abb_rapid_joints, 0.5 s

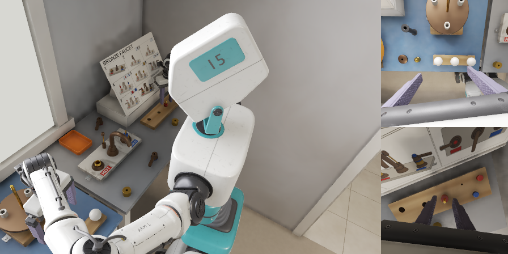R joints 106 82 -123 87 -87 74 -137, 401 -545 63, 0 0 -100, -63 -78 0, 44. L joints -32 121 35 111 114 -80 37, 404 338 231, 0 0 -100, 0 -100 0, 128. Torso joints 354. Base. Camera -2 649 1087, 14 -71 -69, -94 -32 14
T_ROB_R: MoveAbsJ [106.4,81.5,-122.9,86.9,-86.8,73.6,-136.6], vmax, fine, tool0;
T_ROB_R: g_MoveTo 44.4;
T_ROB_L: MoveAbsJ [-32.2,121.3,35.1,111.0,114.1,-79.9,36.5], vmax, fine, tool0;
T_ROB_L: g_MoveTo 128.0;
Set_torso [353.9];
Set_base [0.0,0.0,0.0];

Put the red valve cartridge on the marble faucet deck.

T_ROB_R: MoveAbsJ [103.2,80.4,-123.9,85.8,-86.3,69.4,-136.8], vmax, fine, tool0;
Set_base [-0.1,-0.1,0.0];
